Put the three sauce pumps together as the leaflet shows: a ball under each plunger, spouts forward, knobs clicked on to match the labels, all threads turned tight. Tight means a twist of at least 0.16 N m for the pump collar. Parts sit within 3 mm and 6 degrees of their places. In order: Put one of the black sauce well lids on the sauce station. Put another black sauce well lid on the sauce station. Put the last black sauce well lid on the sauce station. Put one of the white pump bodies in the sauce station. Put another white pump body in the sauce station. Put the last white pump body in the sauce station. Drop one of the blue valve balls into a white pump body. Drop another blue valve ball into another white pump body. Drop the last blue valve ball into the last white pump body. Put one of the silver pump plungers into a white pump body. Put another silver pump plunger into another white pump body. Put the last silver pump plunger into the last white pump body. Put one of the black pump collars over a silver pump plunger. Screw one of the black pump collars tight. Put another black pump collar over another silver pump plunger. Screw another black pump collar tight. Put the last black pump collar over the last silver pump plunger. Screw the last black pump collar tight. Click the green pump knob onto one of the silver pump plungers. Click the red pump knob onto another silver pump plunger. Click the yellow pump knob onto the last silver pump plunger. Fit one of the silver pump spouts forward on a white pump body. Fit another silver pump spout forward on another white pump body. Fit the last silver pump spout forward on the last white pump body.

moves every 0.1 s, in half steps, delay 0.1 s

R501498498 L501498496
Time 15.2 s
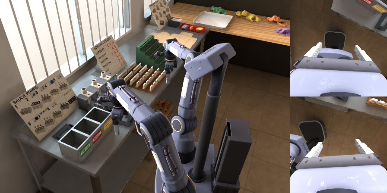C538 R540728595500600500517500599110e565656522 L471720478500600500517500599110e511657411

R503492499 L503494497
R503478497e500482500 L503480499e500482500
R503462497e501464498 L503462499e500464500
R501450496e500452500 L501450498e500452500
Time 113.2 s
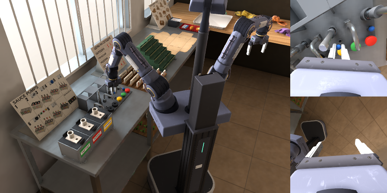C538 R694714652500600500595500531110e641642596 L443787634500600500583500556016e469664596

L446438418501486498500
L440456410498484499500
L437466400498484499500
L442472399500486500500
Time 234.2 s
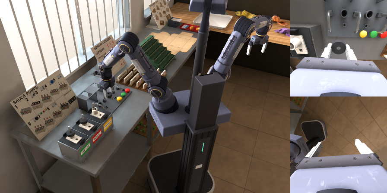C538 R694714652500600500595500531110e641641596 L439762593500600501545499589045e481648559

L475468449500460500500
L472468446500460500500
L472470446500462500500
L472470446498460499500
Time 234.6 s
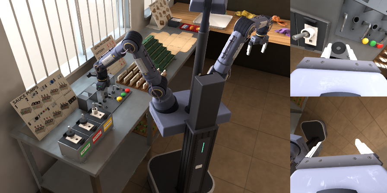C538 R694714652500600500595500531110e641641596 L433756583500600501518499598045e486646557

L472468446500460500500
L472468446500460500500
L473468444500460500500
L475472449500462500500
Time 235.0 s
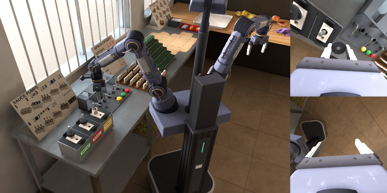C538 R694714652500600500595500531110e641641596 L428751573500600501493499600045e488645556

L475476451500462500500
L479482457500462500500
L483490463498462499500
L484504467498468499500
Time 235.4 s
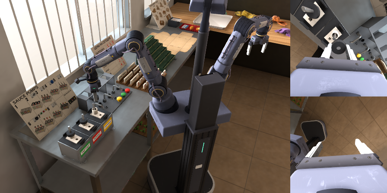C538 R694714652500600500595500531110e641641596 L423746564500600501466499594045e488645556

L486518472500478500500
L491518482
hold
hold
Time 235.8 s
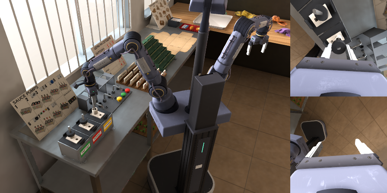C538 R694714652500600500595500531110e641641596 L421749559500600501454500589045e485646556

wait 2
L502514501
L502530501
L502536501
L502534501
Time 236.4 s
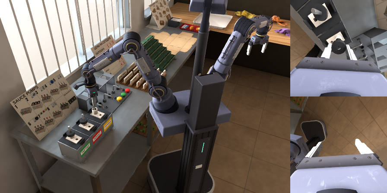C538 R694714652500600500595500531110e641641596 L421752559500600501454500589045e484647556

L504540499
L506548500e477514494
L504544499
L501530498500506500500
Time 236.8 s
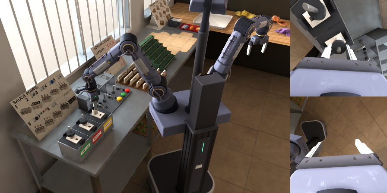C538 R694714652500600500595500531110e641641596 L422760560500600501454500589045e479649556

L500514500500540500500
L500504500500578500500
L502502501500602500500
L502504501500606500500
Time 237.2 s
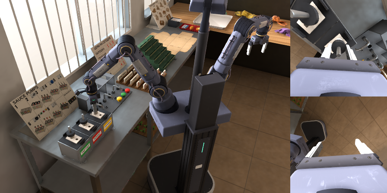C538 R694714652500600500595500531110e641641596 L422764560500600500479500598045e477651555

L502504501500608500500
L500504500500606500500
L500504500500608500500
L500504500500604500500
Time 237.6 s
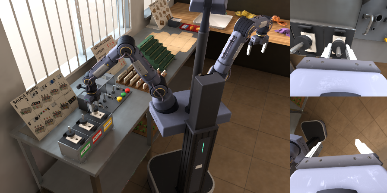C538 R694714652500600500595500531110e641641596 L422764559501600500552500586045e477651553

L502504501500604500500
L502504501500606500500e501502485
L502504501500606500500
L502504501500608500500
